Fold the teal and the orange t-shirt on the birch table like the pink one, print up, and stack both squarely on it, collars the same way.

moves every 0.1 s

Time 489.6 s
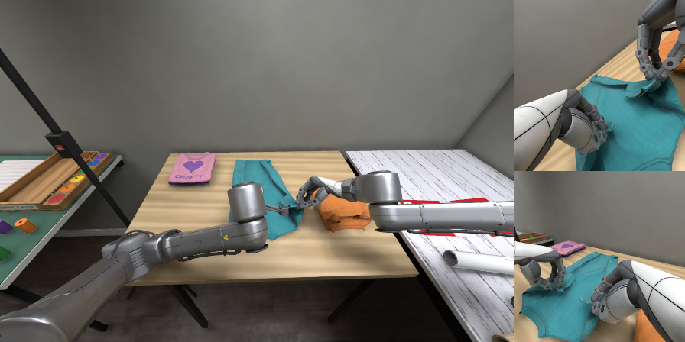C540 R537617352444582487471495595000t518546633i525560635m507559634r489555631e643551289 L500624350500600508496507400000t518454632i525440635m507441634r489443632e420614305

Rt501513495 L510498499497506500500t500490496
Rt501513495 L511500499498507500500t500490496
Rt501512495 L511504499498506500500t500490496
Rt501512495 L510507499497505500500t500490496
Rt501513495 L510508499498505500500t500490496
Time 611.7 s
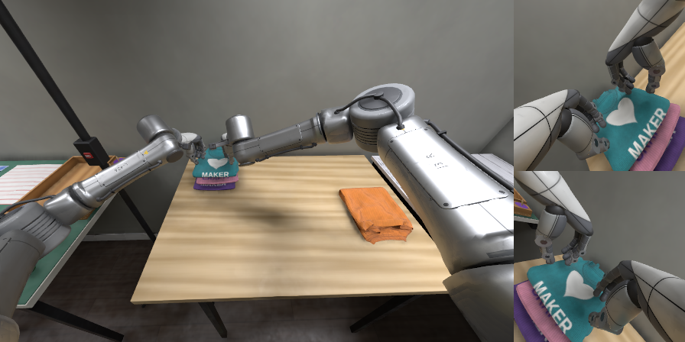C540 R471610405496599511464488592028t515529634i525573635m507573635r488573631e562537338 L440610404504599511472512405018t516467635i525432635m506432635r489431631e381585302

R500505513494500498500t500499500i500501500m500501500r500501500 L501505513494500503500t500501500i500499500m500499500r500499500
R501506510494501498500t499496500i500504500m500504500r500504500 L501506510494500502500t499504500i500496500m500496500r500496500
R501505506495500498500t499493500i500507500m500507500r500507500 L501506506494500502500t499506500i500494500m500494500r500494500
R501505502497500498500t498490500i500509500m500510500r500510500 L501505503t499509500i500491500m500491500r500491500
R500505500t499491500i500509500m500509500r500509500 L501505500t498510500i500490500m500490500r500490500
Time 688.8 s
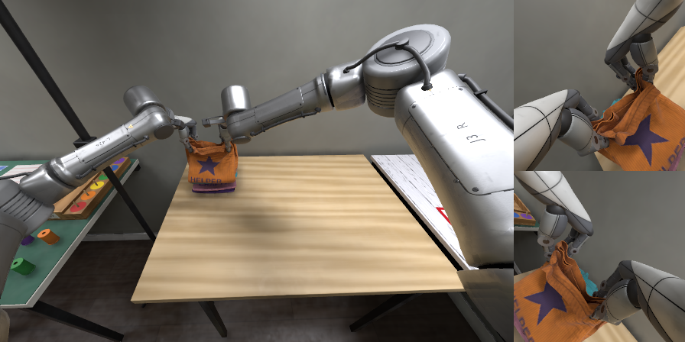C540 R471593400498600505463495593003t516535636i527552635m507556637r488552632e559516333 L439593399502600505472506404004t516464635i526445636m506443637r489448632e378571305

Rt504533488 L500499500t503471489
R501499498500500500500t504533488 Lt503471489
Rt504533488 Lt503471489
R502499499t504533488 Lt503471489
Rt504533488 Lt503471489
Rt504533488 Lt503471489
Rt504533488 Lt503471489
Rt504533488 Lt503471489
Rt504533488 Lt503471489
Rt504533488 Lt503471489
Rt504533488 Lt503471489
R502500500t504533488 L500500500t503471489
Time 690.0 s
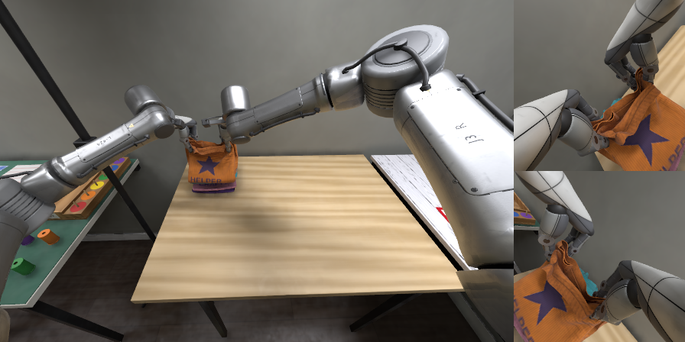C540 R471593400498600505464495593003t516535636i527552635m507556637r488552632e558516333 L439593399501600505472505404004t516464635i526445636m506443637r489448632e379571306

R502502503t504533488 L500501503t503471489
R501503505499500499500t504533488 L501503506t503471489
R501504507t504533488 L501504507499500500500t503471489
R501504508499500500500t504533488 L500504507t503471489
R502505508t504533488 L500504507499500501500t503471489
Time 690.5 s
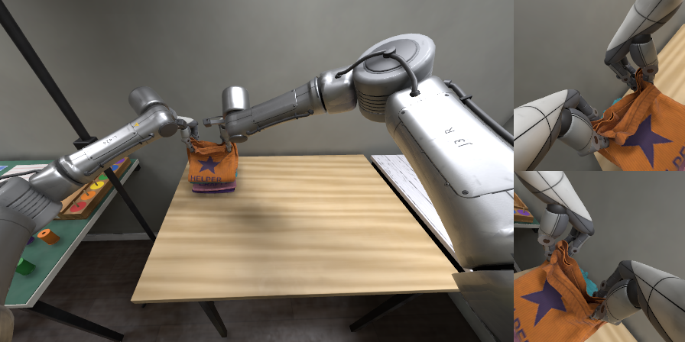C540 R471595404498600503464497593003t516535636i527552635m507556637r488552632e556519334 L439595403501600504472504404004t516464635i526445636m506443637r489448632e381571307

R502506508499500499500t504533488 L500506508499500501500t503471489
R501507508t504533488e488509502 L501507509499500501500t503471489
R501508510499500499500t504533488e489510501 L500508510499500501500t503471489
R501509510t504533488e487513503 L500508510498500501500t503471489
R501510510499500499500t504533488 L500509510t503471489
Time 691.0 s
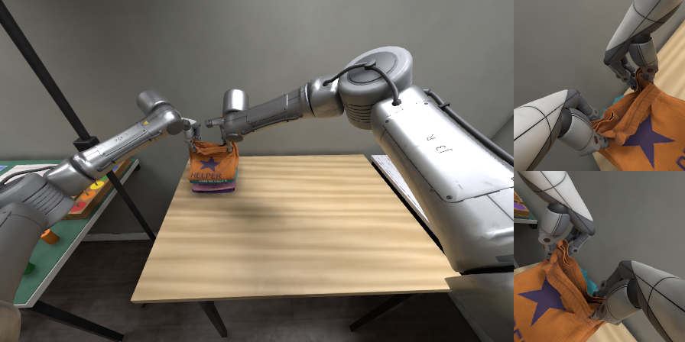C540 R471600410500600501464499593003t516535636i527552635m507556637r488552632e551523335 L439600408500600500472500404004t516464635i526445636m506443637r489448632e385571311

R501510510498499499500t504533488 L501510511499500501500t503471489
R501511510498499499500t504533488 L500511510498500501500t503471489
R501512509498500499500t504533488 L500511509498500501500t503471489
R501511509t504533488 L500511509498500501500t503471489
R501511507499500499500t504533488 L500511507t503471489
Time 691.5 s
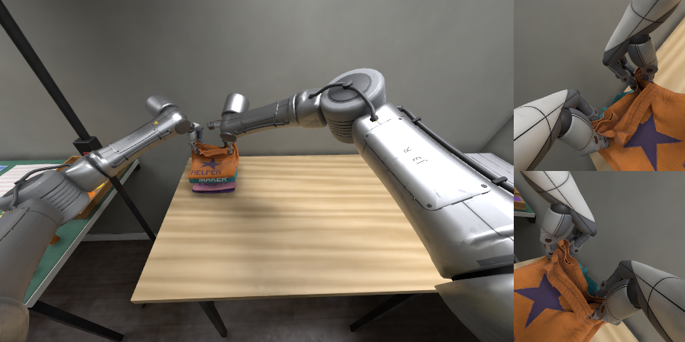C540 R470607415501600496463504593003t516535636i527552635m507556637r488552632e545530336 L438606414499600496472496404004t516464635i526445636m506443637r489448632e391572314

R502510506499500499500t504533488 L501511505499500501500t503471489
R502510504t504533488 L500510504t503471489
R502510502t504533488 L500509503t503471489
R501509501500500500500t504533488 L501509502t503471489
R501508501t504533488 L501508502t503471489
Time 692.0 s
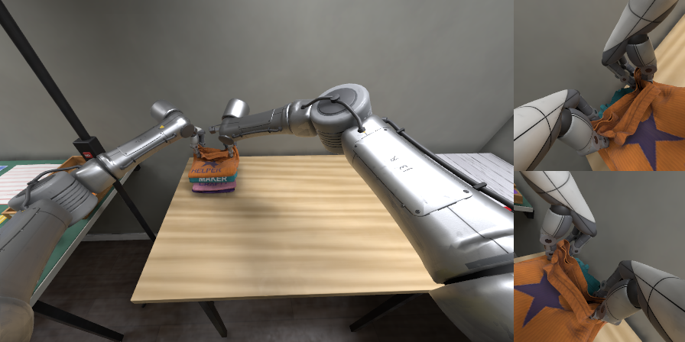C540 R470612418501600495464505593003t516535636i527552635m507556637r488552632e542537336 L438612417499600495472495404004t516464635i526445636m506443637r489448632e393574316

R502508501t504533488 L500508501t503471489
R502506500t504533488 L500506500t503471489
Rt504533488 Lt503471489
R502500498t504533488 Lt503471489
Rt504533488 Lt503471489
Rt504533488 Lt503471489
Rt504533488 Lt503471489
Rt504533488 Lt503471489
Rt504533488 Lt503471489
Rt504533488 Lt503471489
Rt504533488 Lt503471489
Rt504533488 Lt503471489
Rt504533488 Lt503471489
Rt504533488 Lt503471489
Rt504533488 Lt503471489
Rt504533488 Lt503471489
Rt504533488 Lt503471489
Rt504533488 Lt503471489
Rt504533488 Lt503471489
Rt504533488 Lt503471489
Rt504533488 Lt503471489
Rt504533488 Lt503471489
Rt504533488 Lt503471489
Rt504533488 Lt503471489
Rt504533488 Lt503471489
Rt504533488 Lt503471489
Rt504533488 Lt503471489
Rt504533488 Lt503471489
Rt504533488 Lt503471489
Rt504533488 Lt503471489
Rt504533488 Lt503471489
Rt504533488 Lt503471489
Rt504533488 Lt503471489
Rt504533488 Lt503471489
Rt504533488 Lt503471489
Rt504533488 Lt503471489
Rt504533488 Lt503471489
Rt504533488 Lt503471489
Rt504533488 Lt503471489
Rt504533488 Lt503471489
Rt504533488 Lt503471489
Rt504533488 Lt503471489
Rt504533488 Lt503471489
Rt504533488 Lt503471489
Rt504533488 Lt503471489
Rt504533488 Lt503471489
Rt504533488 Lt503471489
Rt504533488 Lt503471489
Rt504533488 Lt503471489
Rt504533488 Lt503471489
Rt504533488 Lt503471489
Rt504533488 Lt503471489
Rt504533488 Lt503471489
Rt504533488 Lt503471489
Rt504533488 Lt503471489
Rt504531489i494488495 Lt503473490i496515494m500509495
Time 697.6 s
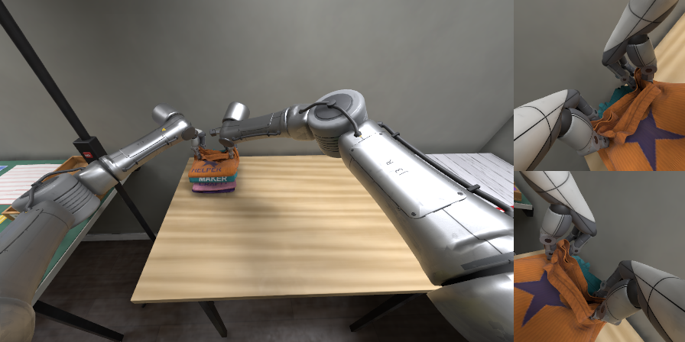C540 R470615418502600495464505593003t516535636i527552635m507556637r488552632e541539336 L438614417499600496472495404004t516464635i526445636m506443637r489448632e394576316

Rt503523493i496495498m499495497r500503500 Lt502480494i497508497m500505497r500497500
R501499499501500500500t502514497i498502501m499498498r500505500 L501500500501500500500t501489497i499500498m500500498r500494500
R501499500502500500500t501505498i499507500m499504498r500508500 Lt501497499i500490501m500494499r500489500
Rt502509498i499503499m500500498r500503500 L501499500501500500500t501494499i500498499m500499499r500495500
R501499499501500501500t501505497i500505498m500502498r500504500 L502499500502500500500t500498499i499497498m500497499r500495500
